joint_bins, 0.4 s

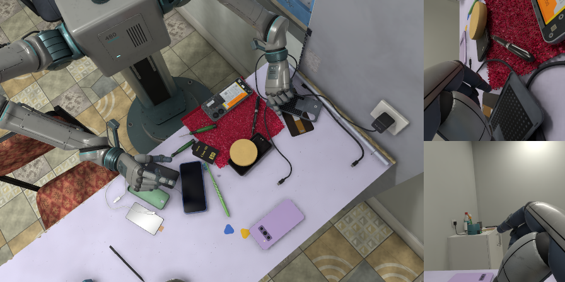R joints 151 41 15 125 -62 50 19, 569 -72 163, 43 80 -42, 79 -11 60, 59, tips 15 -6 122, 15 100 120, 6 37 87, -8 31 79, -18 32 70. L joints 153 -10 -34 127 -92 58 -7, 502 337 30, 42 33 -85, -61 79 0, 54, tips 15 2 122, 15 -99 120, 7 -36 87, -9 -31 79, -18 -32 70. Torso joints 596. Camera 850 3 971, -34 7 -94, 48 87 -11

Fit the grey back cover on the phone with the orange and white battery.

128 128 128 128 128 128 128 162 128 128 128 128 128 128 128 128 128 128 128 128 128 128 128 123 131 129 127 134 128 122 146 128 128 128 128 130 128 128 128 128 128 128 128 128 128 128 128
